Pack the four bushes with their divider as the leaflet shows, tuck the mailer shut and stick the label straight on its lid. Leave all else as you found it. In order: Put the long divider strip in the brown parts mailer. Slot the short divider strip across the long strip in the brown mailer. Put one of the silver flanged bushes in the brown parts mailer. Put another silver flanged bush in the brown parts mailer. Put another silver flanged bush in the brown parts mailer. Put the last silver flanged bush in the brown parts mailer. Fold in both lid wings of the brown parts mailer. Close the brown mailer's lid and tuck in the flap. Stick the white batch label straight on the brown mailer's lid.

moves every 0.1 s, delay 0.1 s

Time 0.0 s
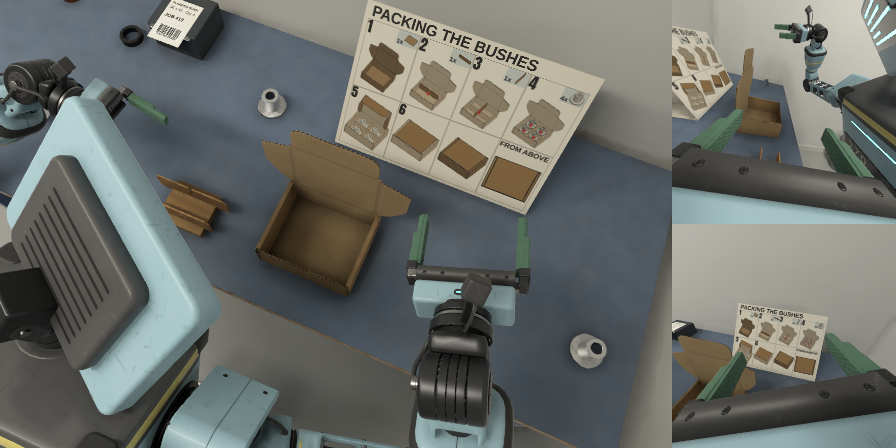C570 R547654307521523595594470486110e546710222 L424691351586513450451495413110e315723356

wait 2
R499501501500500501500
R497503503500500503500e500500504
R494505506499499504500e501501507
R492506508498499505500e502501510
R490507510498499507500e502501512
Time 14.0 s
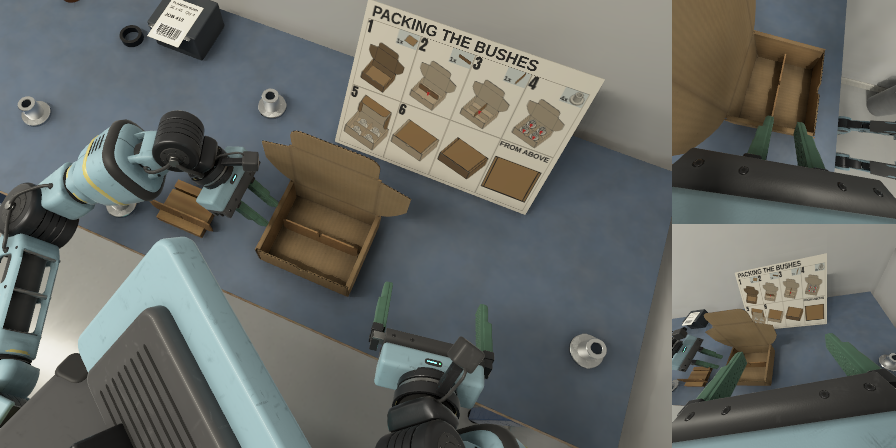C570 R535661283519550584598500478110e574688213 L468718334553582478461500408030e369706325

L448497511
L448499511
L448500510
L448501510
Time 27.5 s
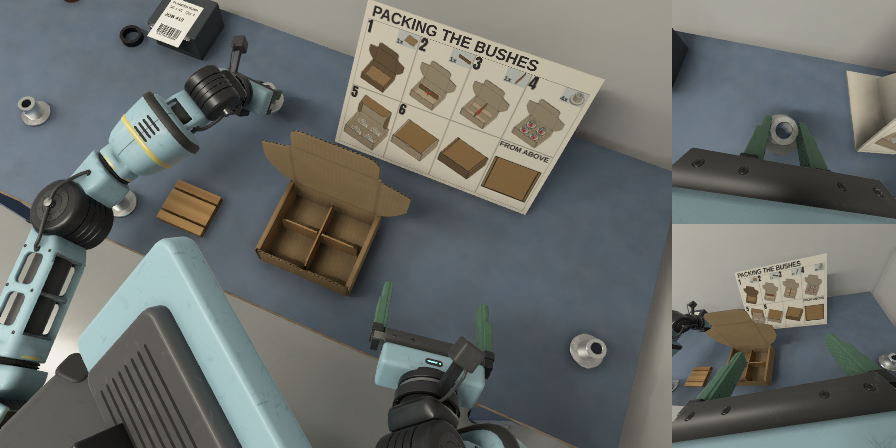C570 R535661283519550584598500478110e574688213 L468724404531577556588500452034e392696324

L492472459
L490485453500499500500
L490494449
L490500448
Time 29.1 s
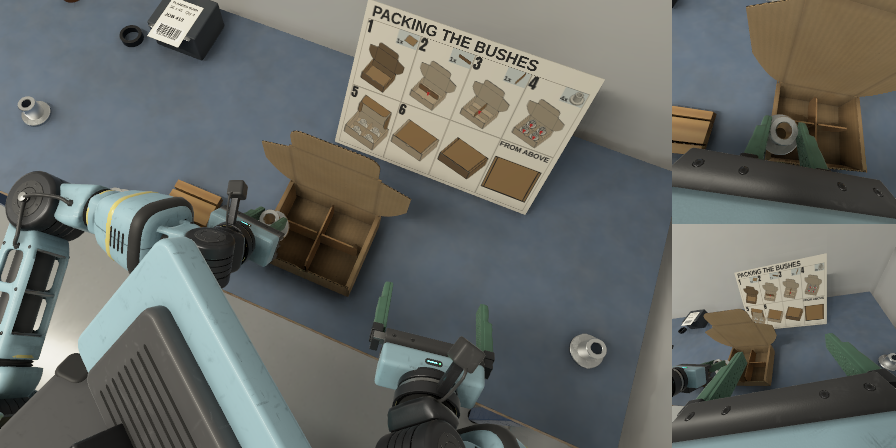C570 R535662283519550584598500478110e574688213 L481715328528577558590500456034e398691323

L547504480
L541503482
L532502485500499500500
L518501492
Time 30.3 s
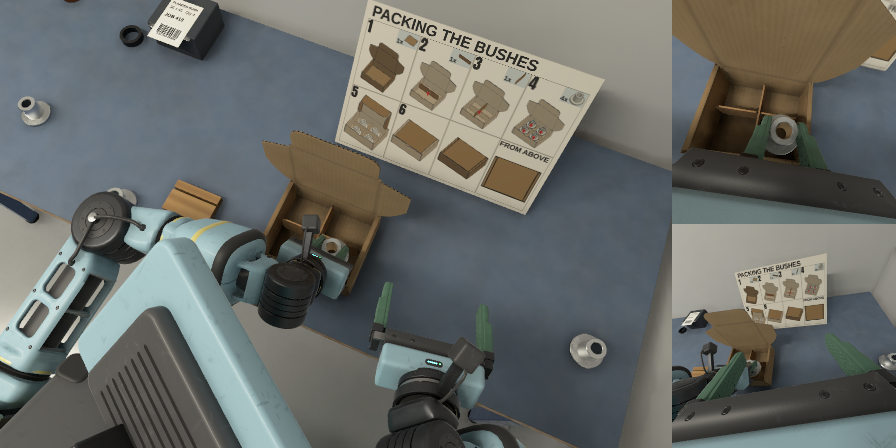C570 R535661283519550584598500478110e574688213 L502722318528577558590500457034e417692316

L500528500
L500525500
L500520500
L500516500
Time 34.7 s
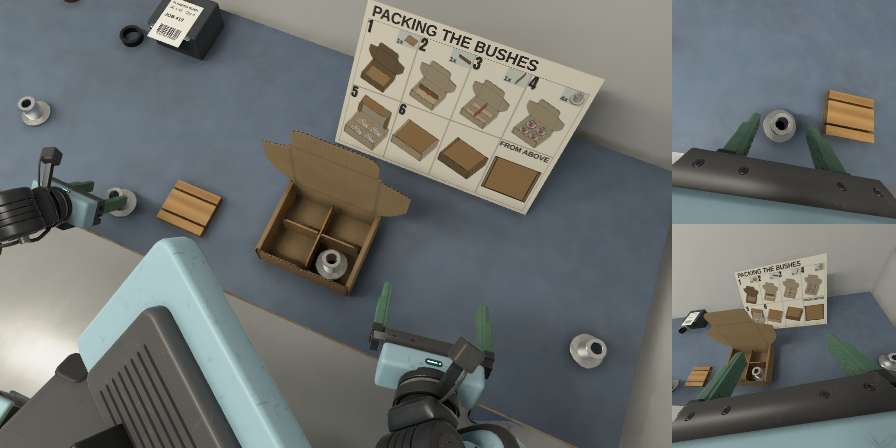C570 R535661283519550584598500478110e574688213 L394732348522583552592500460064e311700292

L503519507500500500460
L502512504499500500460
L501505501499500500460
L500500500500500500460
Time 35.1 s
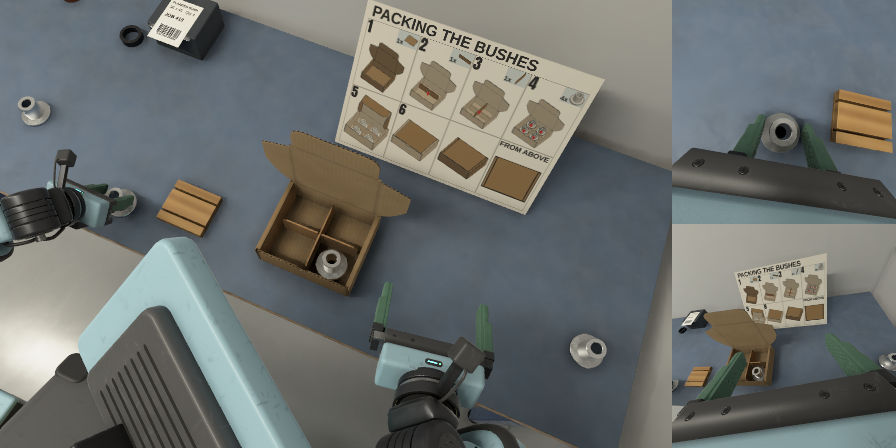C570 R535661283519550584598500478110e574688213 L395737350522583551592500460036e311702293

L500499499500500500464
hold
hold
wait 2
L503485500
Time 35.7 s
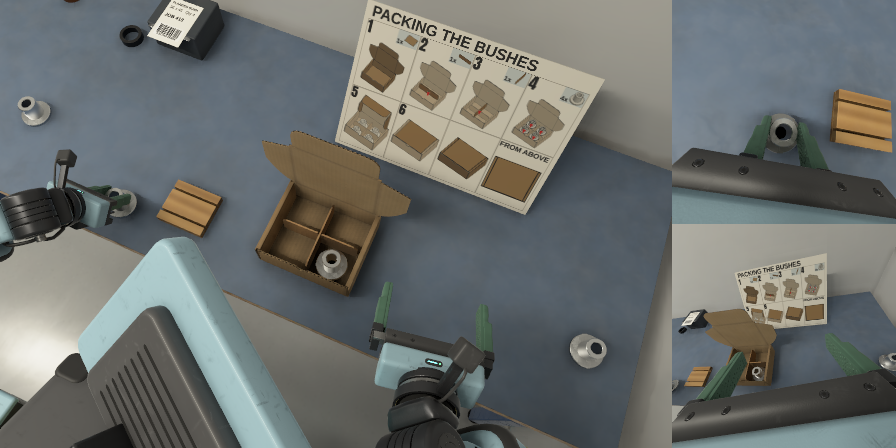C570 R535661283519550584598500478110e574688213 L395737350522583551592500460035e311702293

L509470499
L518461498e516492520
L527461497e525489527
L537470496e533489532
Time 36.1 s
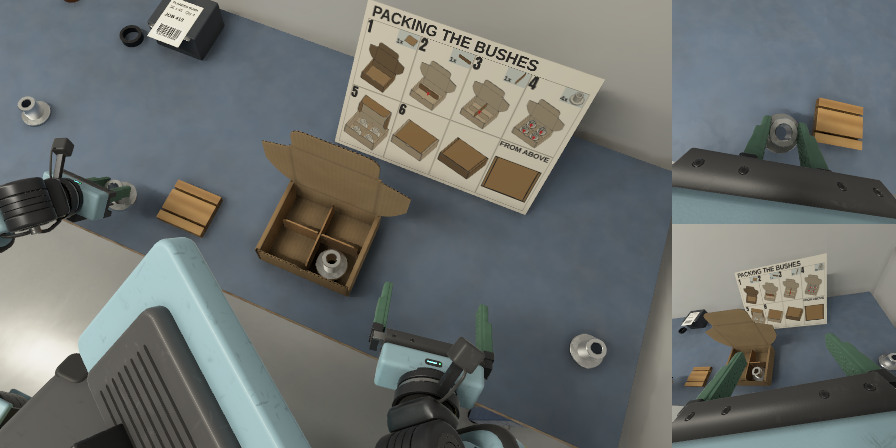C570 R535661283519550584598500478110e574688213 L402722349522583551592500460035e318698301

L546481496500501500500
L550491496
L551497495
L551500495
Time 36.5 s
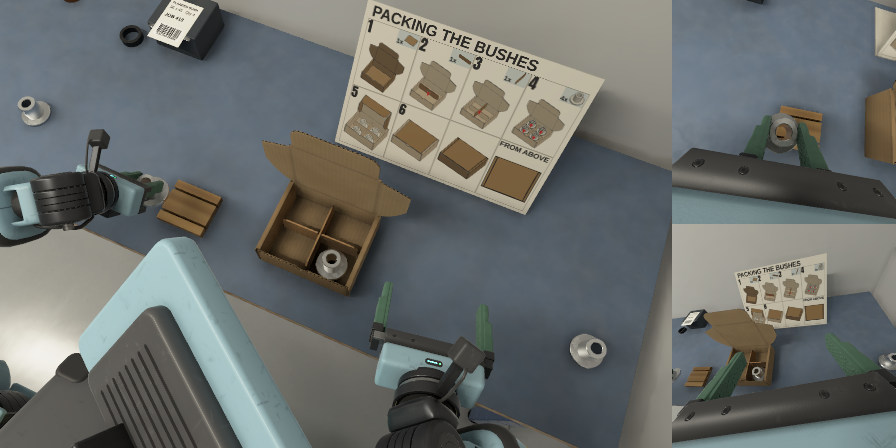C570 R535661283519550584598500478110e574688213 L423717348523583551591500459035e337696315

L552500495500501499500
L552500495
L552500495500501500500e550494514
L551499495e548493510
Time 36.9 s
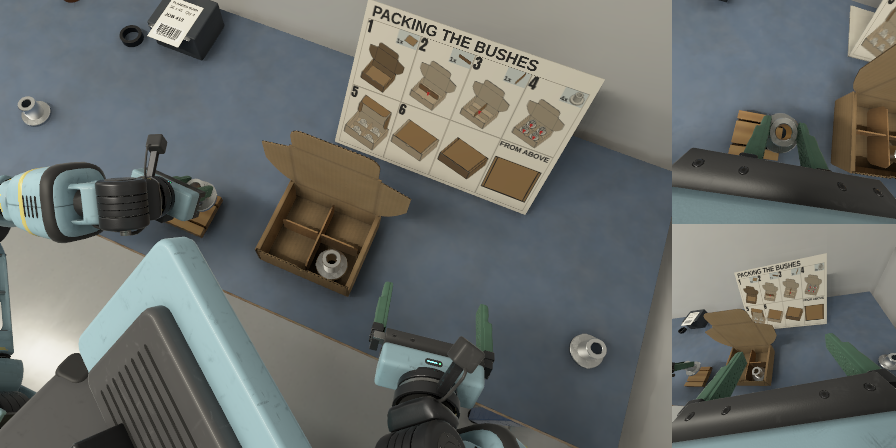C570 R535662283519550584598500478110e574688213 L446717346523583550591500458035e360694324

L551499494e550492506
L552499494500501499500
L552500495
L551500495
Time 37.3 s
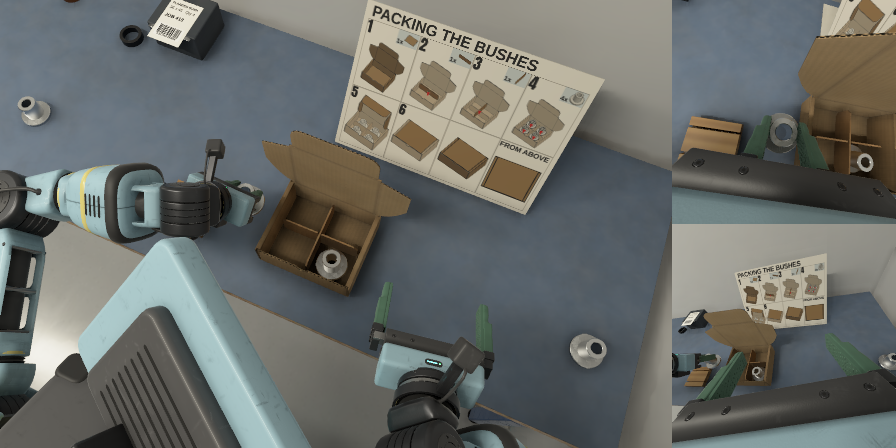C570 R535662283519550584598500478110e574688213 L469717344524583550591500458035e382692325

L550500495500501500500
L544500496
L535499497
L519499498
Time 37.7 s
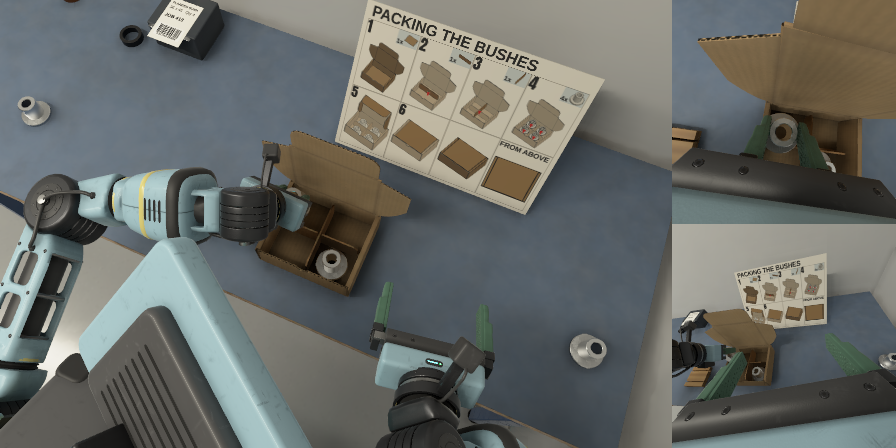C570 R535662283519550584598500478110e574688213 L488717342524583550590500457035e400690322

L506499500
hold
hold
hold
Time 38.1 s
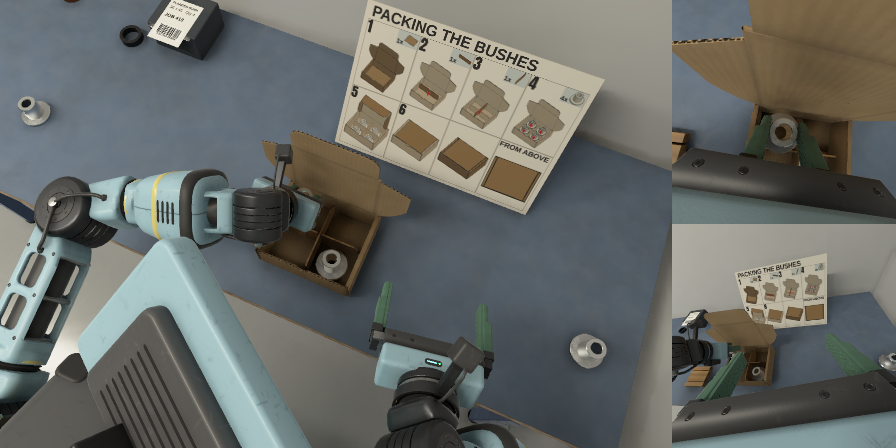C570 R535661283519550584598500478110e574688213 L490717342524583550590500457035e402690322

L501510502501501500500
L502521504
L502528503
L501529501
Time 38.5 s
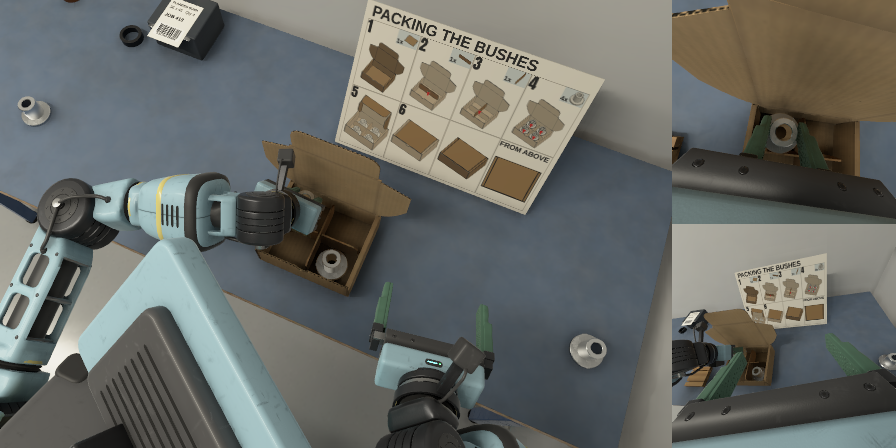C570 R535661283519550584598500478110e574688213 L490725343525583550590500456035e401695322

L500525500
L499521500
L500516500
L500513500500500500514
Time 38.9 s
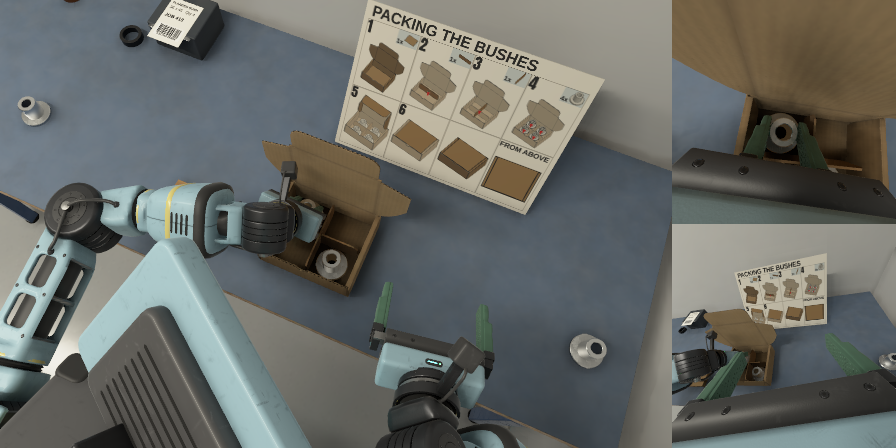C570 R535661283519550584598500478110e574688213 L490735343525583550590500456035e401700323

L500508500500500500507
hold
hold
hold
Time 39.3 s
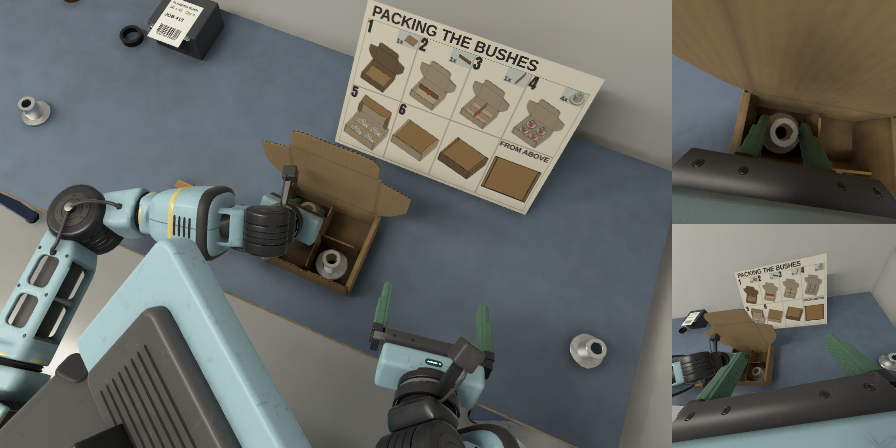C570 R535661283519550584598500478110e574688213 L490737343525583550590500456042e400701323

hold
L498484497
L496469494
L491461495
L483463499500500500522e487478502
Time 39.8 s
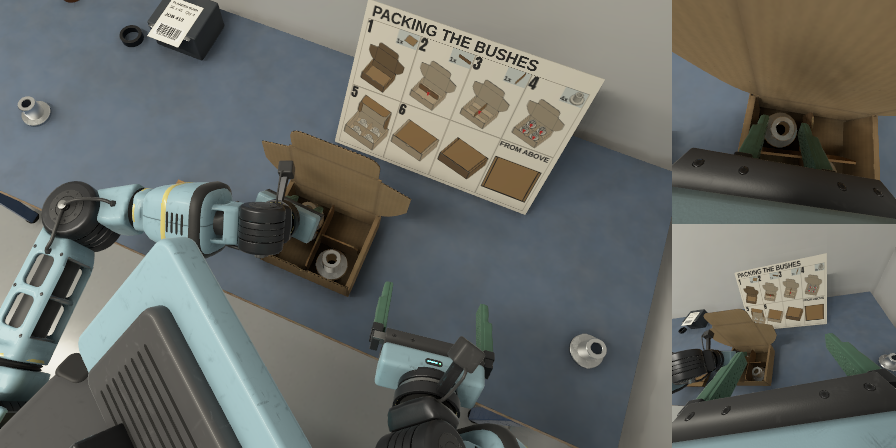C570 R535661283519550584598500478110e574688213 L488726341525583550590500456042e399696323

L469474507500498500500
L456487514501496500500
L449496518501495500500
L447498520500495500500
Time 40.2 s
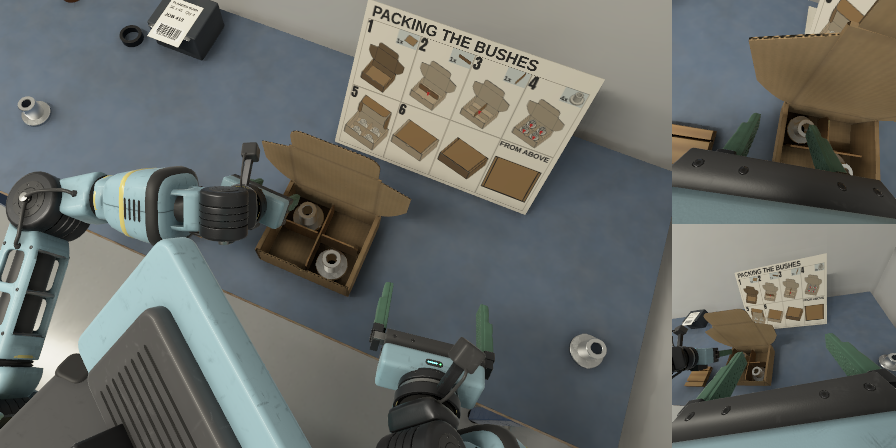C570 R535661283519550584598500478110e574688213 L471718346523582553592500460064e384692325

L447498520500496500500
L448499519501496500500
L448498519501495500500e452500494
L448498520501495501500
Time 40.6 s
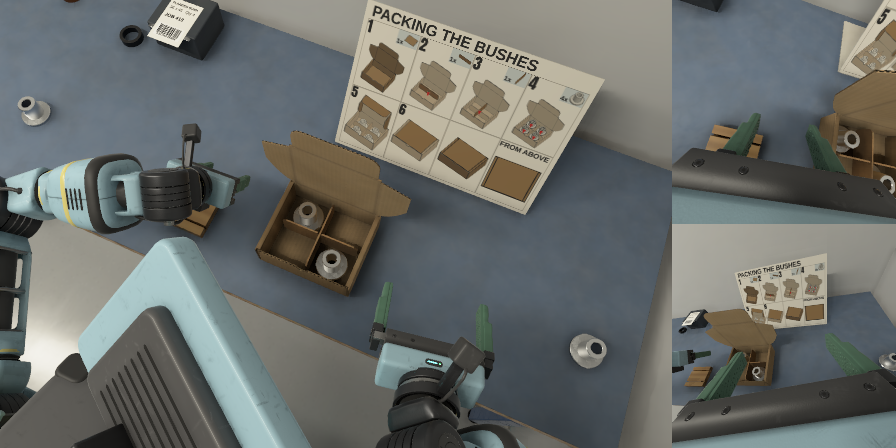C570 R535661283519550584598500478110e574688212 L448717355519581555594500467064e363694324

L448499520501496500500
L448500519500496500500
L447498520500495500500
L448499519501495500500
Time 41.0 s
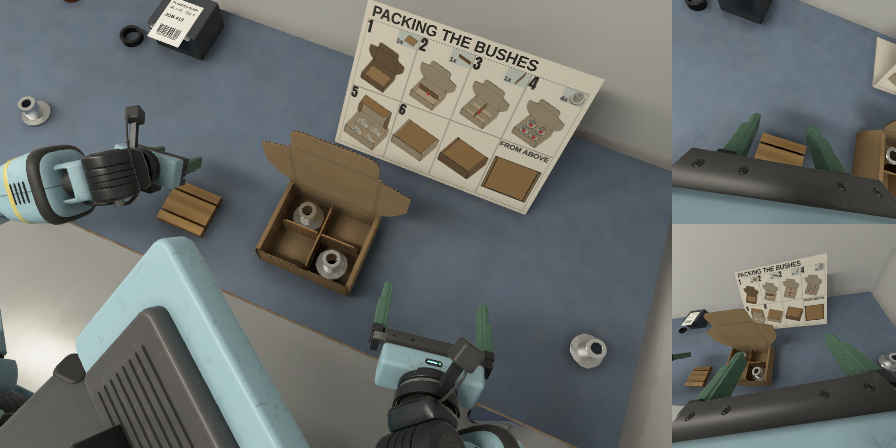C570 R535661283519550584598500478110e575688212 L425717363516581557596500473064e343695318

L448500519501496500500
L448500520501496500500
L447501520501495500500
L447502519501495500500
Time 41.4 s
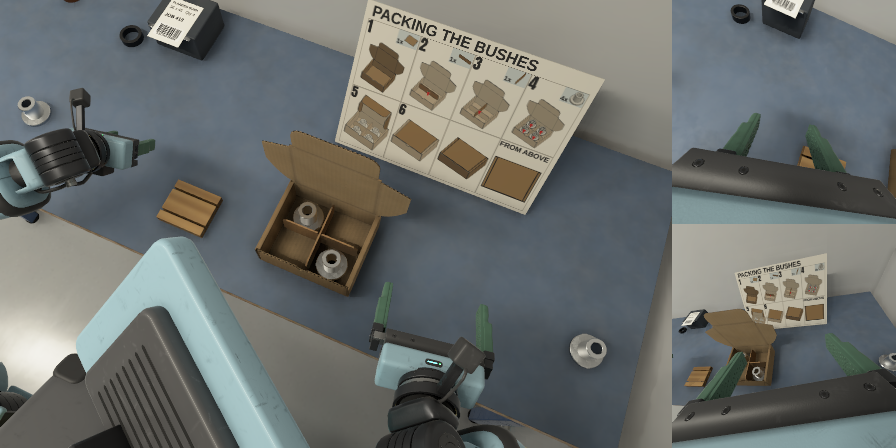C570 R535661283519550584598500478110e575688212 L401717371512580559598500479064e328698309

L448502519501495500500
L448502520501495500500
L448502520501496500500
L447502519501496500500
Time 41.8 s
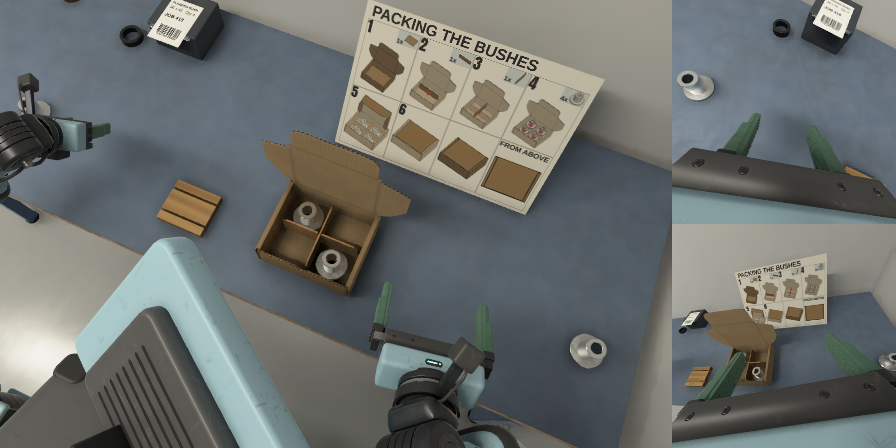C570 R535661283519550584598500478110e575688212 L378718380508579560599500486064e317699300

L447502519501495500500
L448502520501495500500
L448502519501496500500
L449502519501496500500
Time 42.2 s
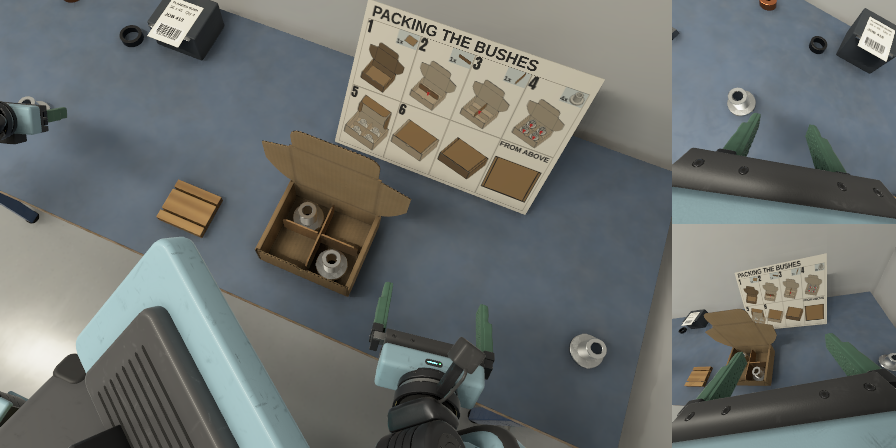C570 R535661283519550584598500478110e575688212 L355719388504579561600500492064e311699293

L456502516501496500500
L466502512501497500500
L482500507
L494500502500499500500
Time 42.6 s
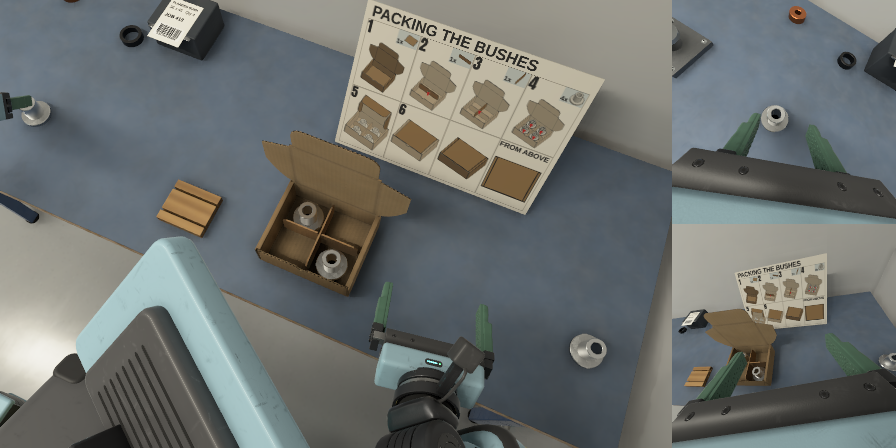C570 R535661283519550584598500478110e575688212 L340720393502578562600500496064e310699291

L500500500
hold
hold
L499512507
L498525514
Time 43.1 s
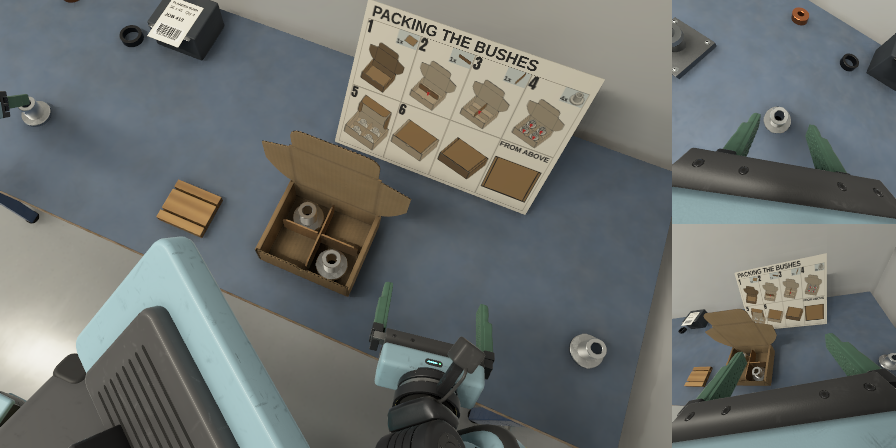C570 R535661283519550584598500478110e574688212 L340722394502578562600500497064e310699291

L498531516
L499529515
L499525512
L500521509501500500460
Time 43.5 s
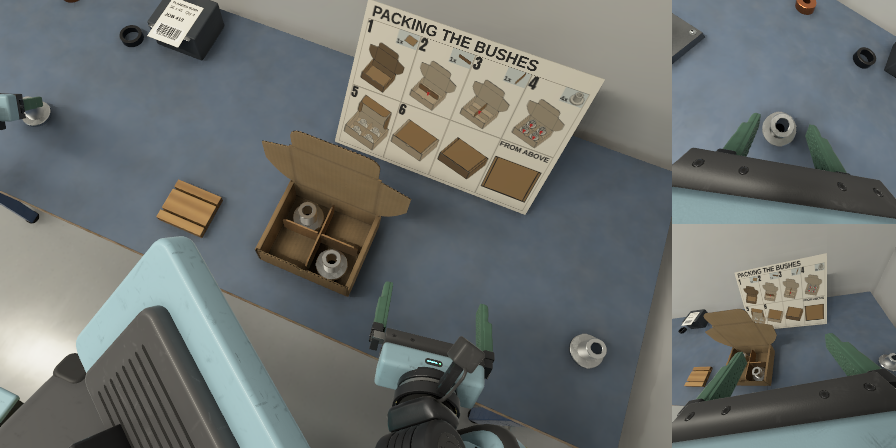C570 R535661283519550584598500478110e574688212 L339734401502579562600500497064e313702294

L500512506501500500460
L500504502500499500460
L500500500500499500460
L500500500500500500464
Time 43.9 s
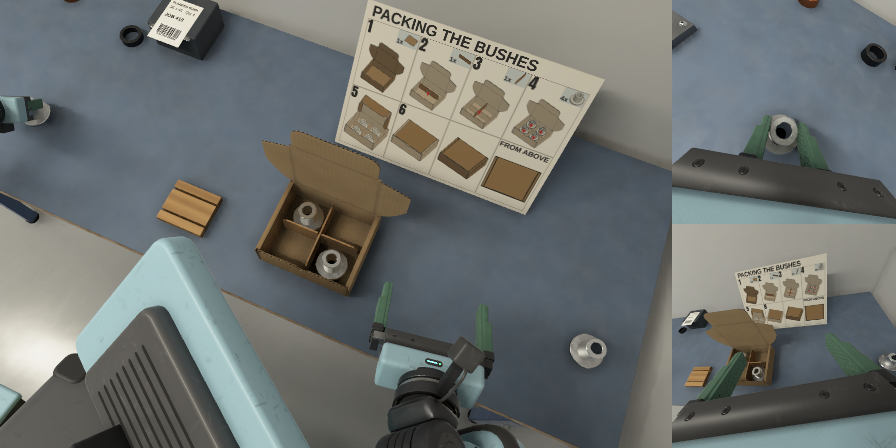C570 R535661283519550584598500478110e574688212 L339738402501578562600500498035e313703295

hold
hold
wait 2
L503484498
L509467495
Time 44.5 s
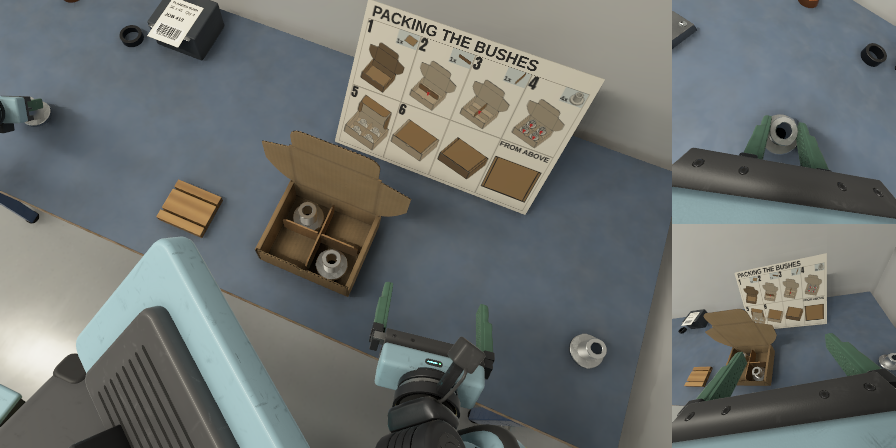C570 R535661283519550584598500478110e575688212 L339735402501578562600500498035e313703295

L518458490
L527459485
L537470480500502500500
L544483477500505500500
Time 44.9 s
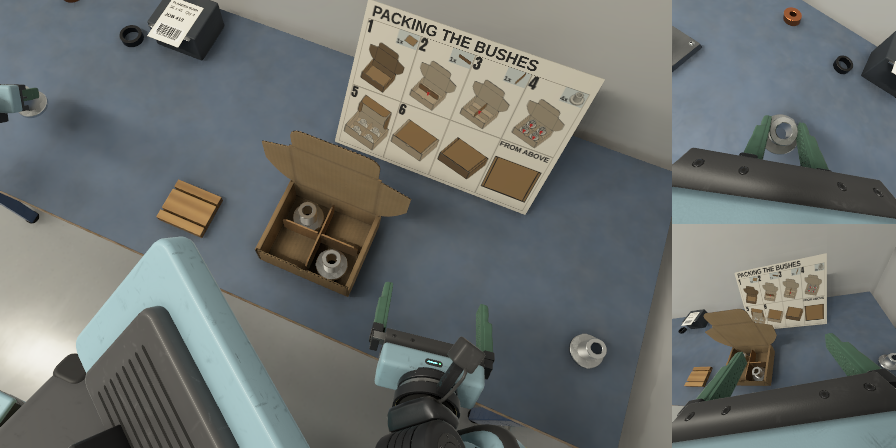C570 R535661283519550584598500478110e574688212 L351719396502578562600500497035e315700297

L548493475500506500500e503495504
L549498474500505500500
L549500473499504500500
L549501474499504500500
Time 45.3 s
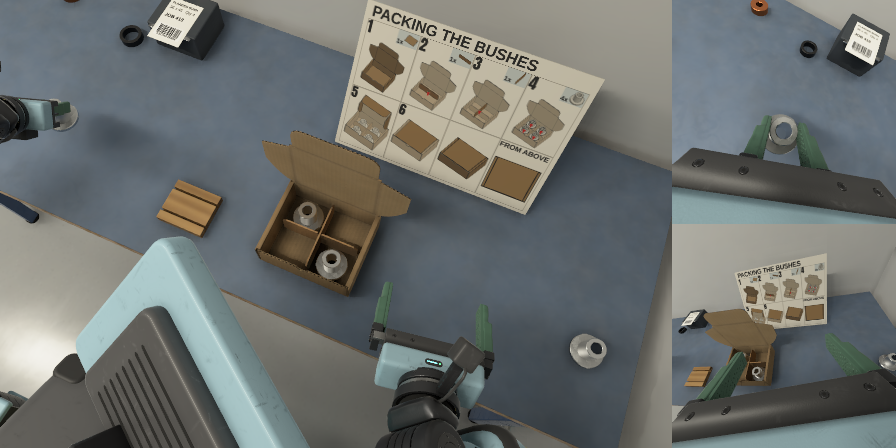C570 R535661283519550584598500478110e575688212 L372717385506578562599500489035e317699299

L549500474500505500500
L549500474500505500500
L549501474500505500500
L550501474500504500500e521500518
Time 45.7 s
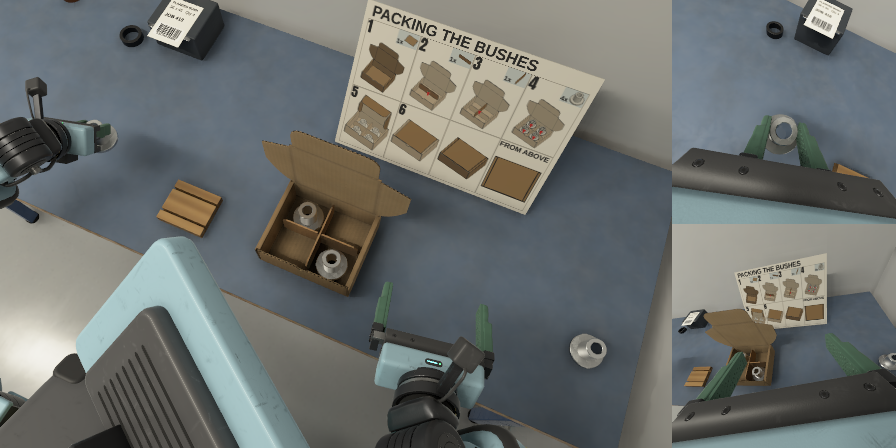C570 R535661283519550584598500478110e575687212 L394717373511578562598501482035e324700306

L549500474499504500500e524498519
L549499474499505500500e529498520
L549500474500505500500e532500520
L549500474500504500500e536499520
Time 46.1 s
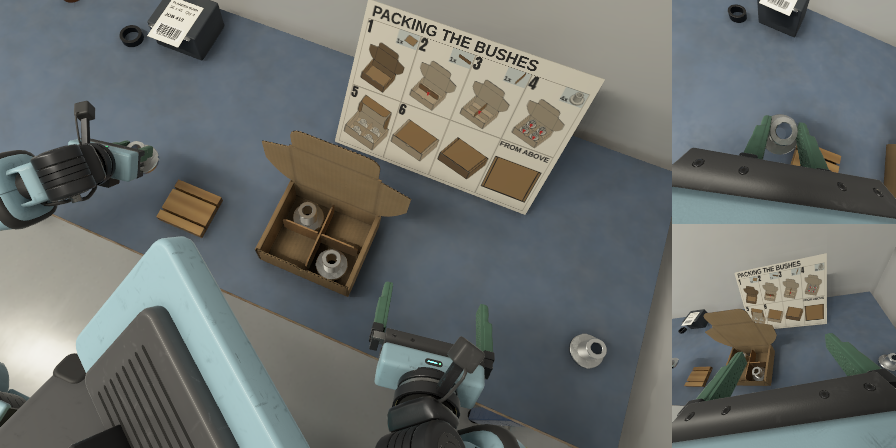C570 R535661283519550584598500478110e575687212 L416717362515578561597501476035e336700314

L549500474500504500500e539499519
L549500474500505500500e541499517
L549500474500505500500e543498515
L548500474500505500500e545495512
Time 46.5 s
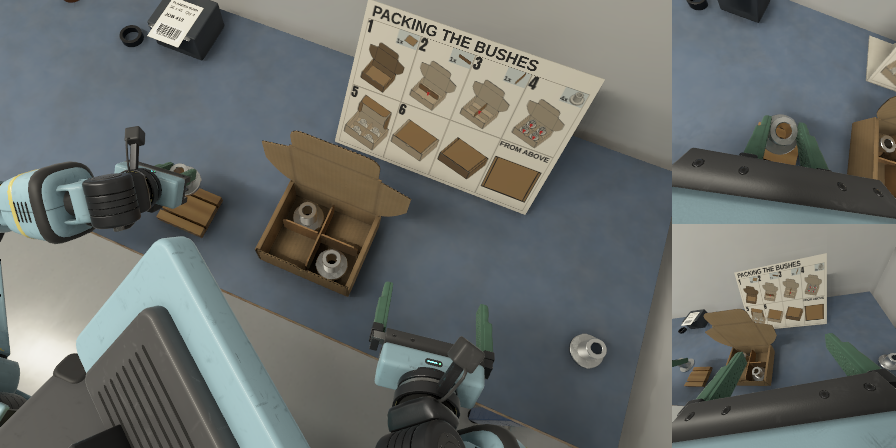C570 R535661283519550584598500478110e574688212 L437717351519578560595501469035e354699322

L548500474500504500500
L549500473500504499500
L549500474500505499500e547495504
L549500474500505500500e544485501
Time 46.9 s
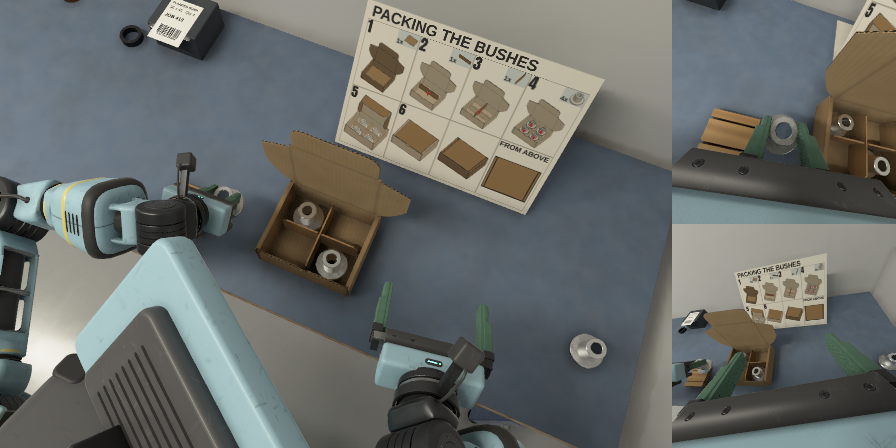C570 R535662283519550584598500478110e575688212 L459717340523578558593500463035e375697325

L549500473499505500500e547483497
L548499474500504500500e545489495
L540500478500504500500
L531500483
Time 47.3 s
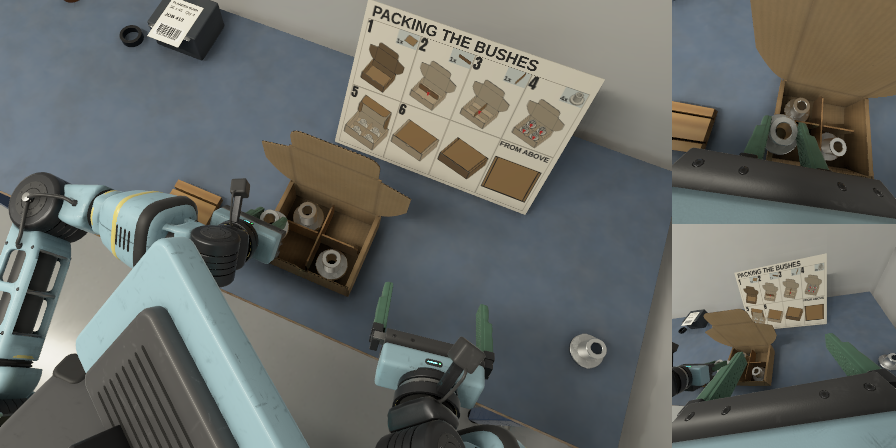C570 R535661283519550584598500478110e575687212 L479718329526578557590501457035e394692324

L517499491500502499500
L505499497
hold
hold
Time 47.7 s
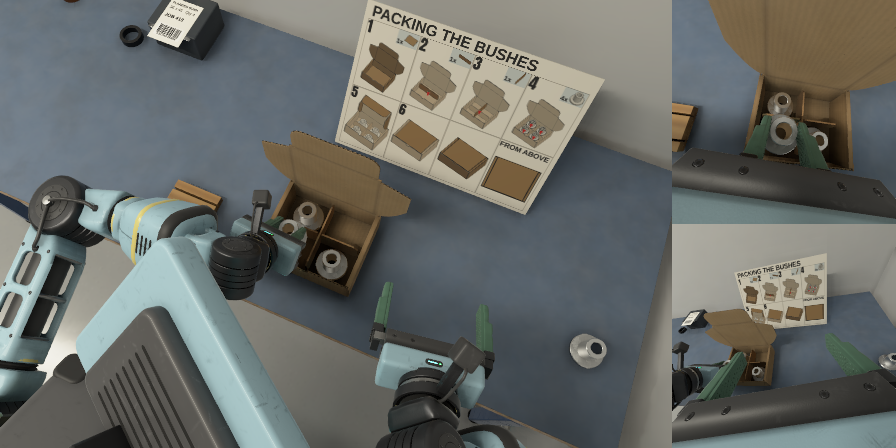C570 R535661283519550584598500478110e575687212 L483717326527578556590500456035e398692323

hold
L500510499500499500500
L500521499
L500528499
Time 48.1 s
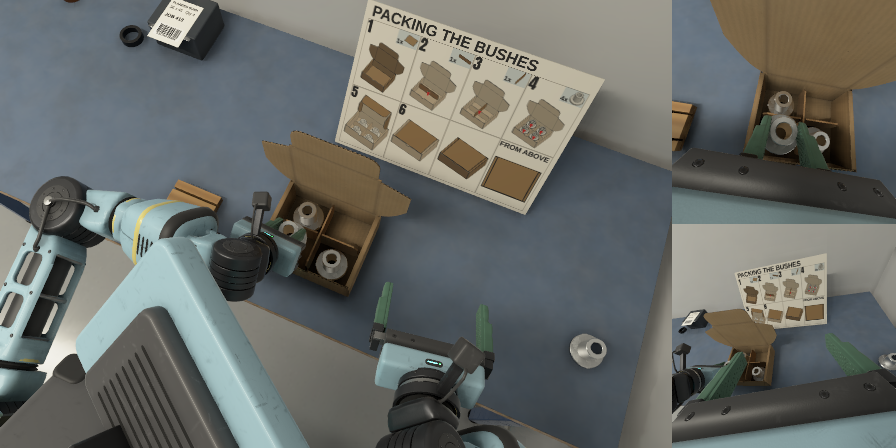C570 R535661283519550584598500478110e575687212 L484722326527578556590500457035e398695323

L500528500
L500525500
L500521500
L500516500
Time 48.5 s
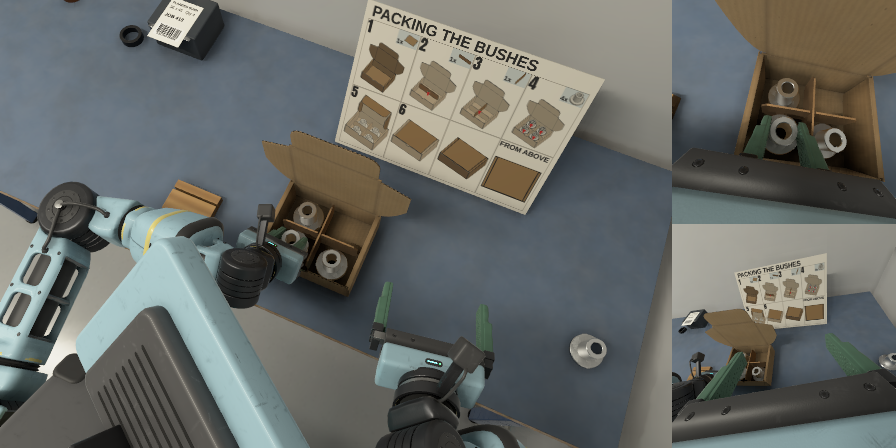C570 R535661283519550584598500478110e575687212 L484733326527578556590500457035e397701323

L500513500500500500514
L500507500500500500507
hold
L500500500
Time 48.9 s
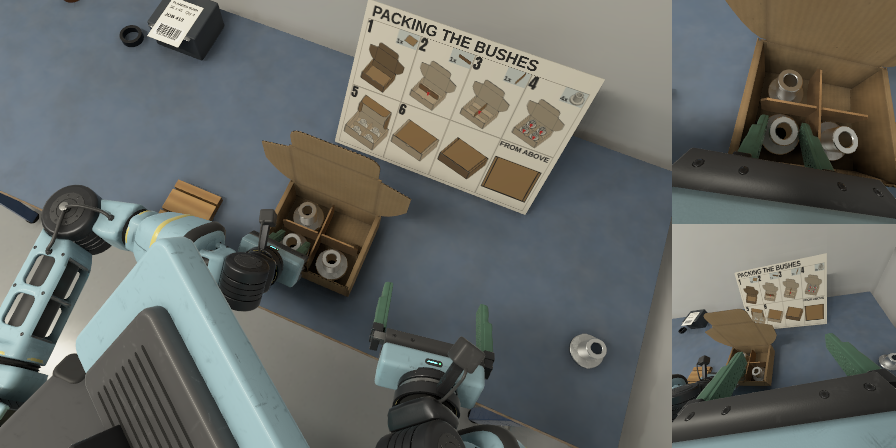C570 R535661283519550584598500478110e575687212 L483737326527578556590500457042e397703323

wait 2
R513509498498502501460e504502481 L499485497
R528518496497505502460e506507468 L497469494
R539524493496507502462e506513464 L494460494
R543529494495507503500e505516462 L492461498500501501488
